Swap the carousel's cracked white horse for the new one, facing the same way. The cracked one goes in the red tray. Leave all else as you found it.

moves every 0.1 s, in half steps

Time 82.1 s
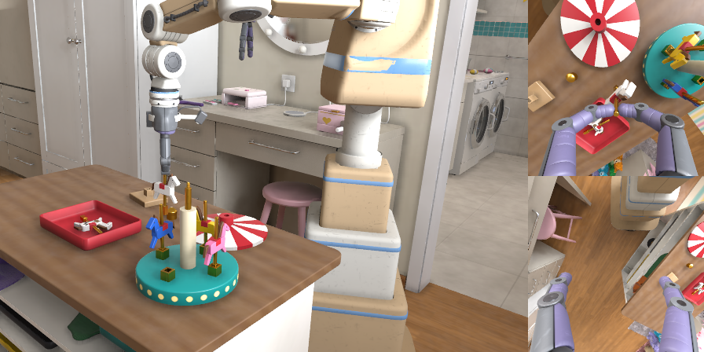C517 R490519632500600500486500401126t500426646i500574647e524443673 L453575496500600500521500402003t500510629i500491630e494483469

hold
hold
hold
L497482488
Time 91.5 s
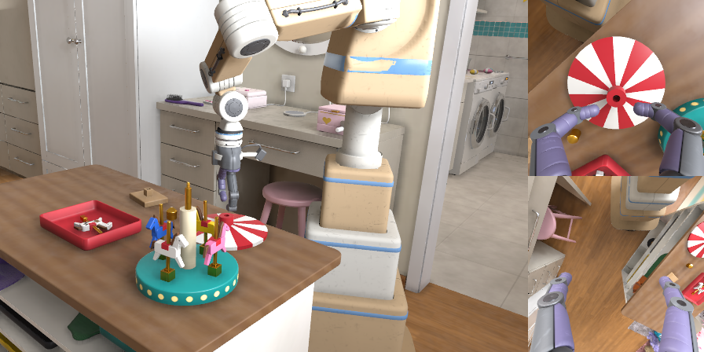C517 R490519632500600500486500401126t500426646i500574647e524443673 L485598511500600500530500405045t500531630i500470631e495497468

L504522498
L504528498
L502528499500500500500
L502526499
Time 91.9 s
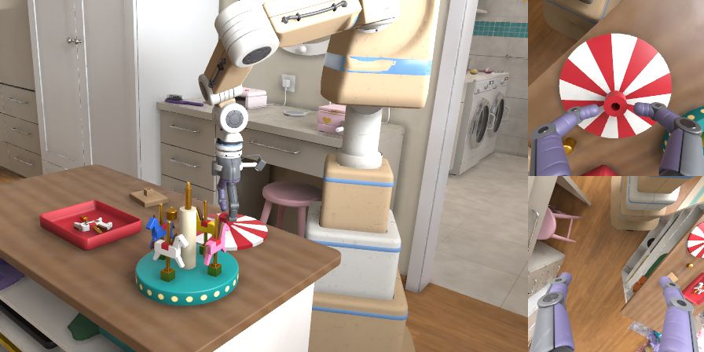C517 R490519632500600500486500401126t500426646i500574647e524443673 L486605511500600500530500405045t500531630i500470631e496501469

L503522501
L503512501
L503502501500500500500
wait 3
Lt500490500i500512500
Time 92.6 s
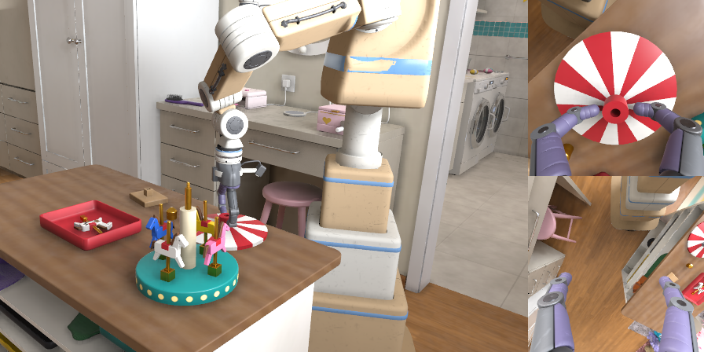C517 R490519632500600500486500401126t500426646i500574647e524443673 L486608511500600500530500405045t500531630i500470631e496503470

hold
Lt500488500i500511500
Lt500499499i500501498
Lt500497497i500506495
Lt500494495i500512492
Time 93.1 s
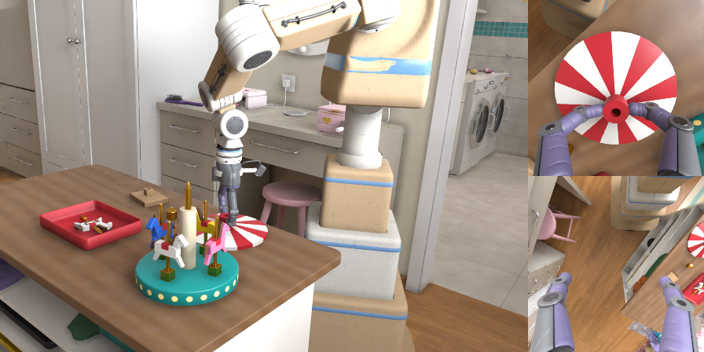C517 R490519632500600500486500401126t500426646i500574647e524443673 L486608511500600500530500405030t500523631i500477631e496503470

L503486501t500493496
L502462499t500491497i500513495
L500436496
L499412492
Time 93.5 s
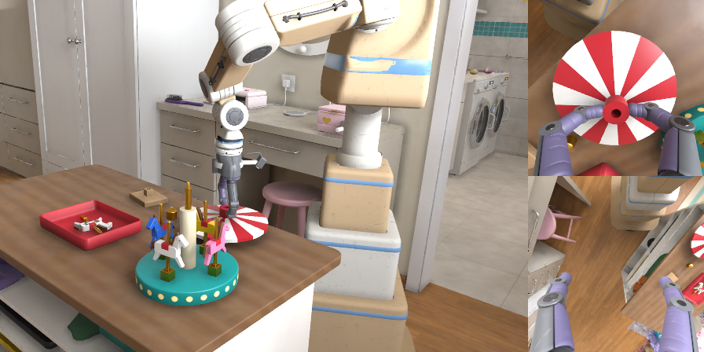C517 R490519632500600500486500401126t500426646i500574647e524443673 L486603511500600500530500405027t500522629i500478629e496499468

L496398485e502432475
L494392472
L492394460
L489400448e533434455
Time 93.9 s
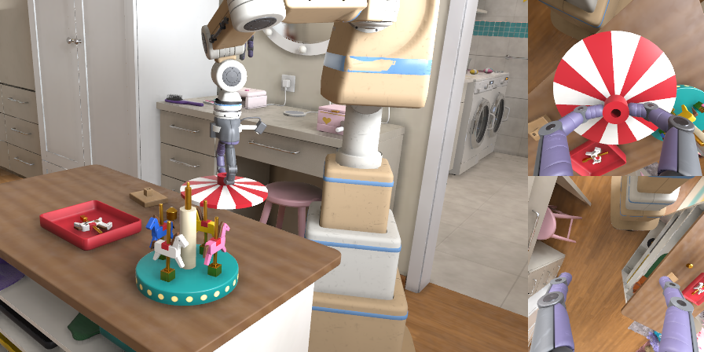C517 R490519632500600500486500401126t500426646i500574647e524443673 L484579504499600500530500405027t500522630i500478630e500485460

L487406438499502498500e539434455
L483412431e545436459
L483420425e546448465
L482426418e549460466
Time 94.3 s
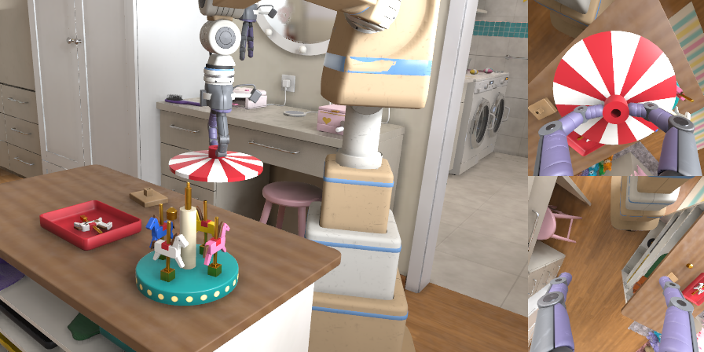C517 R490519632500600500486500401126t500426646i500574647e524443673 L481560490500600501529501404027t500522630i500478630e510472450

L479432411e546472470
L478444407e538480477
L476456404498502501500e529484486
L475472402e519494489
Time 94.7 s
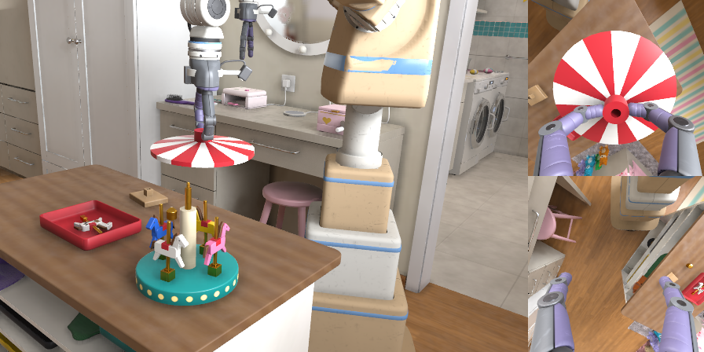C517 R490519632500600500486500401126t500426646i500574647e524443673 L475549470500600501529501404027t500522630i500478630e520468443

L479498415e508502494
L487526438
L493540464
L498540486
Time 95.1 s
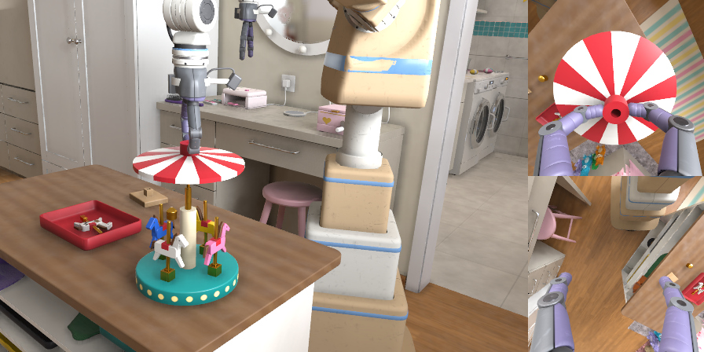C517 R490519632500600500486500401126t500426646i500574647e524443673 L472553456500600501528501404027t500522630i500478630e521470442

L501526497498502501500
L503510501
hold
hold
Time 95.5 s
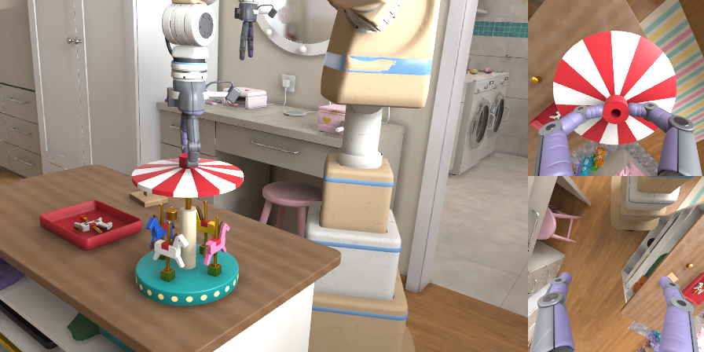C517 R490519632500600500486500401126t500426646i500574647e524443673 L472557455500600500527500404027t500522630i500478630e521471442

hold
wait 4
L503500503500498500500
L503508503
L503514503498498501500
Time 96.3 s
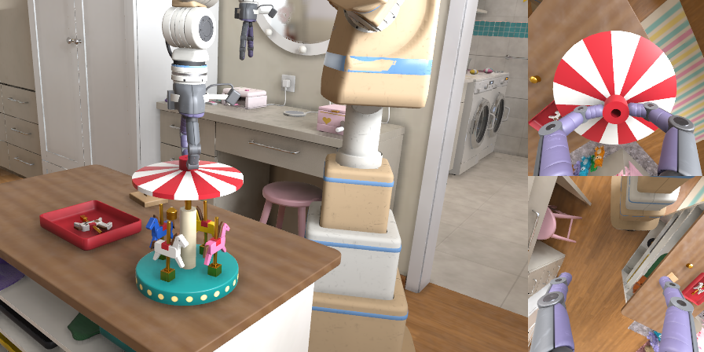C517 R490519632500600500486500401126t500426646i500574647e524443673 L472559455500600500528500404027t500522630i500478630e521472442

L505516502
L503516501501500502500
L503516501
L503508501
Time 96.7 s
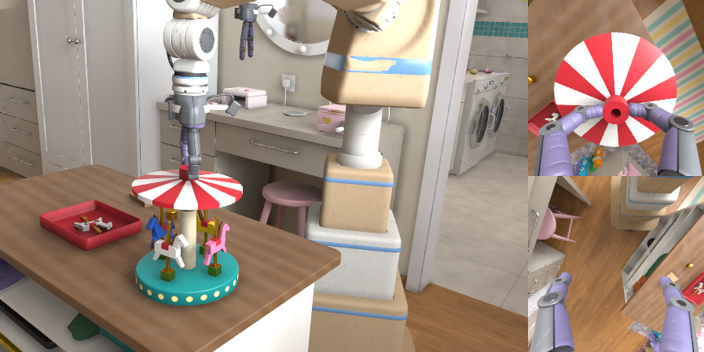C517 R490519632500600500486500401126t500426646i500574647e524443673 L472563455500600500529500404027t500522630i500478630e520473442

hold
L503496503
hold
L503498503
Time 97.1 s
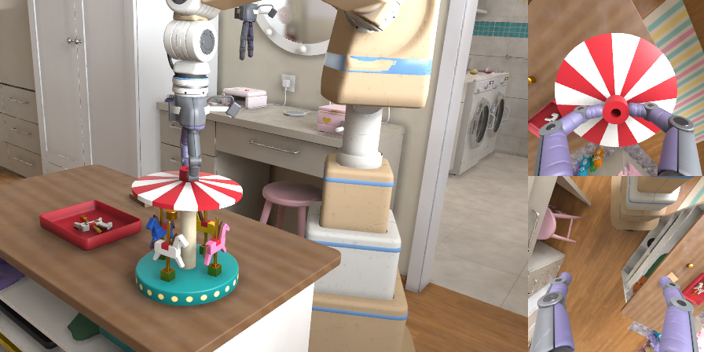C517 R490519632500600500486500401126t500426646i500574647e524443673 L472564455500600500529500404027t500522630i500478630e520473442

L503506501
L503516501
L503522503
L503524503e491518504
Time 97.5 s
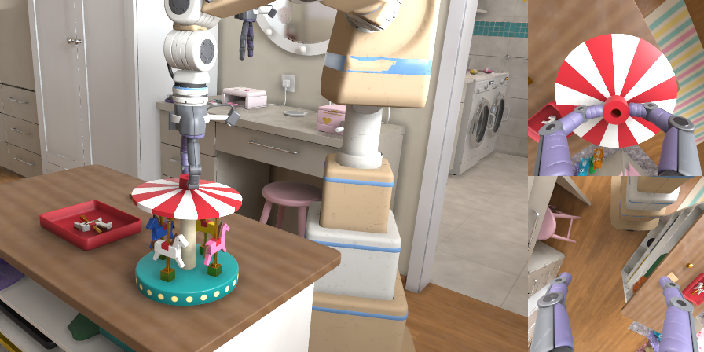C517 R490519632500600500486500401126t500426646i500574647e524443673 L472568455500600500529500404027t500522630i500478630e520475442

L501522502e491520504
L503520501e490516507
L503510503e494510502
hold
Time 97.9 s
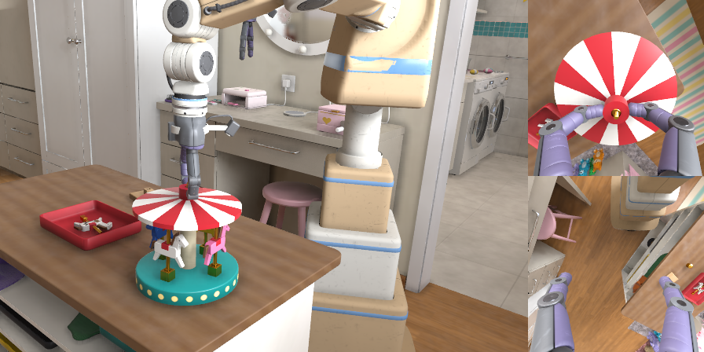C517 R490519632500600500486500401126t500426646i500574647e524443674 L472572455500600500529500404027t500522630i500478630e519478443

hold
hold
Lt500495498i500507498
Lt500499500i500501500
Lt500502500i500498500
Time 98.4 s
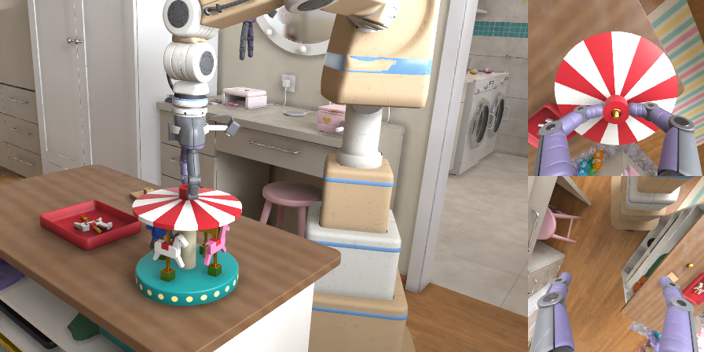C517 R490519632500600500486500401126t500426646i500574647e524443674 L472572455500600500529500404029t500523630i500477631e519478442

L503492503t500504500i500496500
L503476501t500507500i500493500
L503460503t500507500
L500452511t500504500
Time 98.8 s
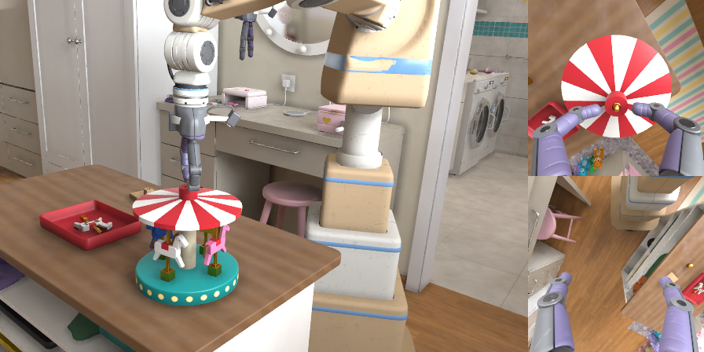C517 R490519632500600500486500401126t500426646i500574647e524443673 L472567455499600500529500404042t500530630i500471631e520477442

L497452523499498498500
L488466549499494498500
L480486574500492500500
L474502592500492500500
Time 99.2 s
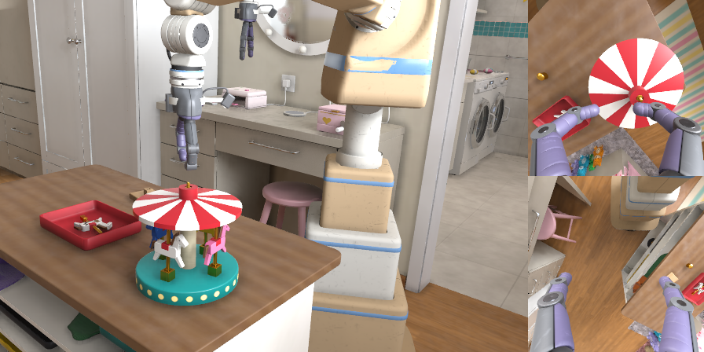C517 R490519632500600500485500401126t500426646i500574647e524443673 L468562467500600500533500406044t500531630i500470631e515474445

L475512598500492500500e438492553
L473520599500490500500e438498557
L475526598500490500500e438508564
L475532598501490502500e440516569
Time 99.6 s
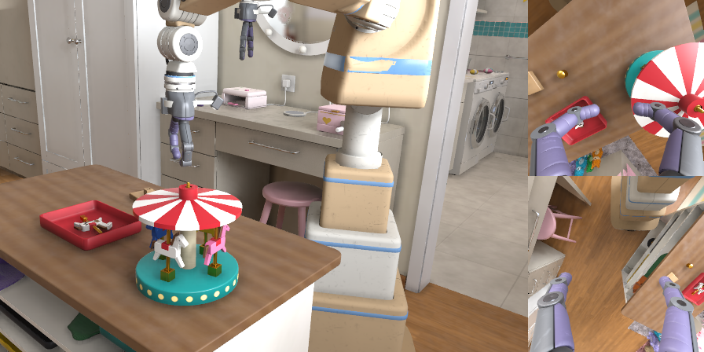C517 R490519632500600500486500401126t500426646i500574647e524443673 L462567488500600499540499408044t500531630i500470631e502474458

L474534596501490502500e444520576
L473538594503490501500
L474540592503492501500
L476546591501492502500
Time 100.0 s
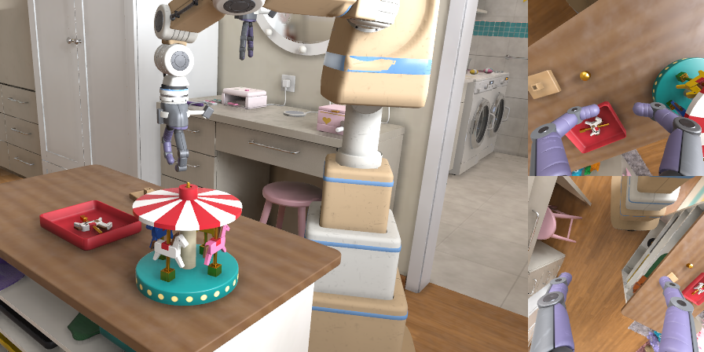C517 R490519632500600500486500401126t500426646i500574647e524443673 L456576509500600500546500411044t500531630i500470631e491479474

L478550586501492502500
L478560581501492502500
L481566573501492502500
L486568554
